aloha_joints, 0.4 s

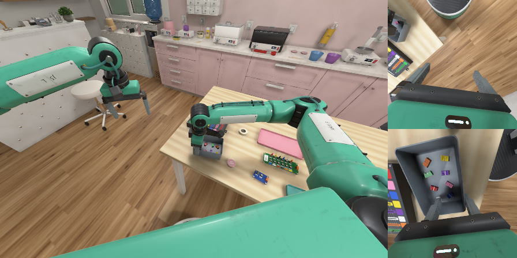R joints 78 37 -91 116 77 -87 15, 488 -117 840, 1 0 -100, -90 44 -1, 57. L joints 99 36 -85 103 -81 98 -112, 562 137 1043, 0 0 -100, 0 100 0, 110. Torso joints 584. Camera 134 -17 1374, 66 -14 -74, -21 -98 0
[1.730, 0.626, -1.490, 1.795, -1.407, 1.711, -1.956, 1.00, 1.357, 0.647, -1.581, 2.023, 1.343, -1.522, 0.268, 0.52, 0.584]

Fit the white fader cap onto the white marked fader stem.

[1.730, 0.626, -1.490, 1.795, -1.407, 1.711, -1.956, 1.00, 1.407, 0.660, -1.533, 2.002, 1.416, -1.568, 0.225, 0.52, 0.584]
